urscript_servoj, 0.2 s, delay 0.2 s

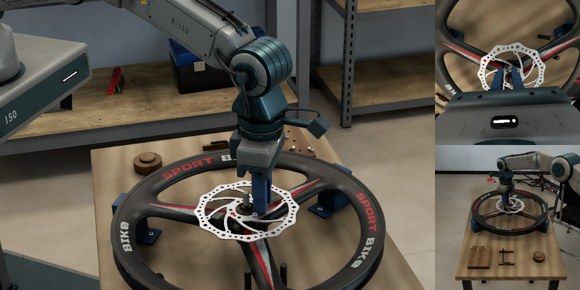R joints 15 66 4 45 -5 69 -20, 743 -166 108, 0 -1 -100, 15 -99 1, 17. Torso joints 554. Camera 1099 -1018 745, -39 77 -50, 90 42 -5
servoj([0.2652, 1.1565, 0.0768, 0.7863, -0.0819, 1.2019, -0.3529])
rq_move(215)
set_torso([0.554])

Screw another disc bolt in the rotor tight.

servoj([0.3153, 1.1639, 0.2187, 0.7846, -0.2251, 1.2144, -1.1356])
rq_move(203)
